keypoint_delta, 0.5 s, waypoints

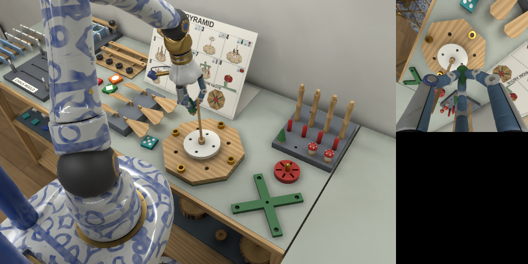R -74 699 787, 8 100 -5, 46 1 89, 10, tips 0 -12 146, 13 7 146, -10 6 147. Base. Camera 879, -6 72 69, 100 8 0

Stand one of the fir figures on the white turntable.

R486565490504499507501499486t500511495i484491491m517491490
